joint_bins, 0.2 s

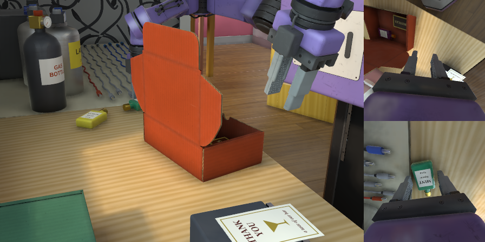R joints 126 81 49 117 -57 -100 59, 427 -371 759, -1 0 -100, -9 100 0, 65. L joints 119 63 79 111 -28 -103 84, 451 197 926, 1 -31 -95, -4 95 -31, 36. Torso joints 570. Base. Camera 910 651 1119, -48 -80 -36, -86 51 0

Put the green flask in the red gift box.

127 128 127 127 126 131 127 176 128 128 128 128 128 128 128 98 128 128 128 128
